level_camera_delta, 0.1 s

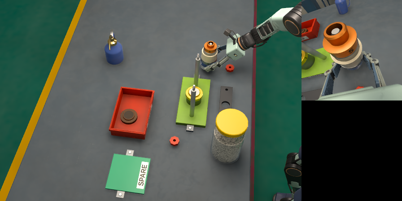R 221 1366 1224, -69 71 11, 17 1 99, 74. Camera 1416, -3 80 59, 100 4 0

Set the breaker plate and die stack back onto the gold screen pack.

R503490496500500501491
